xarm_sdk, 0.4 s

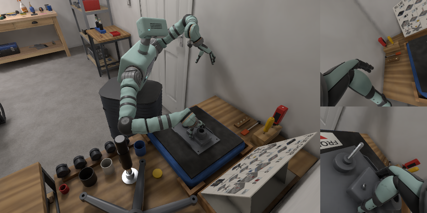R 534 -347 96, 3 -4 -100, 65 76 -1, 76, tips 13 -5 105, 18 84 105, 4 82 106. L 525 -6 373, 0 0 -100, -100 -1 0, 81, tips 13 10 103, 18 -89 104, 3 -89 105. Base. Camera 525 -1029 839, -22 74 -64, 97 26 -3
right.set_servo_cartesian([534.4, -347.2, 96.4, -179.4, 3.1, 139.3])
right.set_gripper_position(803)
right.move_thumb(13.0, -5.3, 104.5)
right.move_index(18.1, 84.5, 105.4)
right.move_middle(3.8, 82.4, 106.4)
left.set_servo_cartesian([525.2, -6.1, 372.6, 179.8, 0.2, -89.4])
left.set_gripper_position(850)
left.move_thumb(12.7, 10.3, 103.3)
left.move_index(17.8, -89.0, 104.3)
left.move_middle(3.4, -89.5, 105.3)
base.move(0.0, 0.0, 0.0)

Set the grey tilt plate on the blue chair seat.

right.set_servo_cartesian([534.5, -345.7, 97.7, -179.4, 3.0, 138.8])
right.set_gripper_position(648)
right.move_thumb(14.1, 41.6, 101.5)
right.move_index(16.8, 53.9, 106.9)
right.move_middle(3.4, 61.8, 104.4)
left.set_servo_cartesian([524.3, -5.5, 373.0, 179.8, 0.1, -89.4])
